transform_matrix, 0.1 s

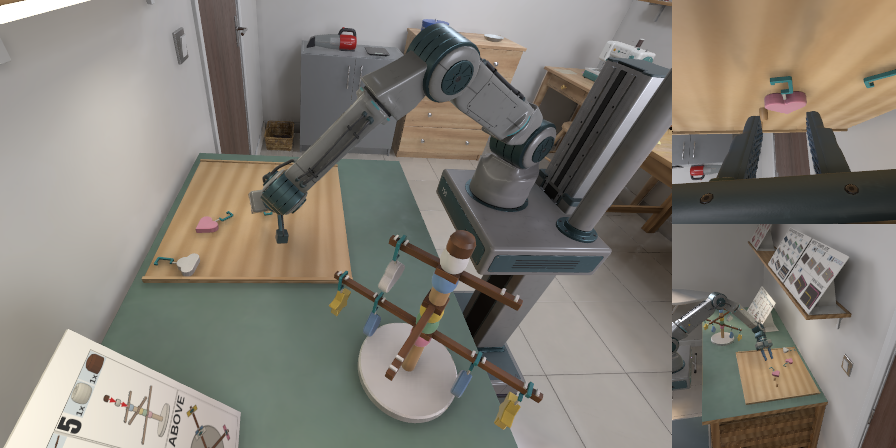R 670 25 76, 22 -72 -66, 96 29 0, 36. Base. Camera 587 721 597, -10 -76 -64, -99 6 8
matrix: -0.194 0.956 0.222 0.670 0.632 0.295 -0.717 0.025 -0.751 0.001 -0.661 0.076; gripper: 0.036
base: 0.000 0.000 0.000

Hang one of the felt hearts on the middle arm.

matrix: -0.189 0.956 0.226 0.671 0.627 0.295 -0.721 0.022 -0.756 0.005 -0.655 0.064
